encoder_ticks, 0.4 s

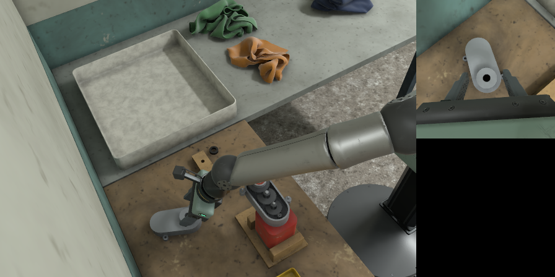R joints -22 61 -48 87 60 24 167, 721 -148 76, 43 -31 -85, -57 -82 0, 64. Torso joints 540. Camera 832 335 987, -23 -57 -79, -87 48 -9
1797,2748,1505,3036,2730,2321,3949,64,540

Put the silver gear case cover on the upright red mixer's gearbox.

1788,2775,1485,3030,2775,2325,3938,64,540
